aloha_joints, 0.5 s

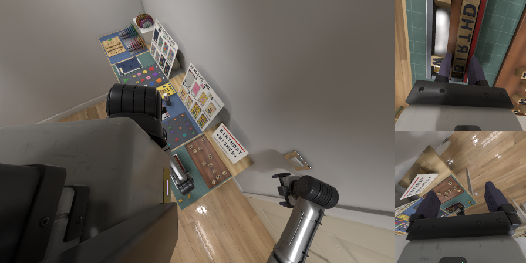R joints 48 6 -56 84 43 -107 58, 517 8 1169, 0 0 -100, 0 -100 0, 94. L joints -15 17 -58 92 -5 -96 -3, 73 122 858, -19 38 -91, 90 44 0, 35. Torso joints 732. Base. Head 85 68. Camera 165 57 1776, 3 37 -93, 100 -9 0
[-0.256, 0.293, -1.015, 1.614, -0.094, -1.670, -0.045, 0.37, 0.833, 0.110, -0.978, 1.474, 0.752, -1.861, 1.007, 1.00, 0.732, 0.000, 0.000, 0.000, 1.484, 1.186]

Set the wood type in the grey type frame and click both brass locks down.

[-0.251, 0.348, -1.013, 1.718, -0.061, -1.730, -0.050, 0.41, 0.834, 0.109, -0.978, 1.473, 0.752, -1.860, 1.007, 1.00, 0.732, 0.000, 0.000, 0.000, 1.483, 1.186]
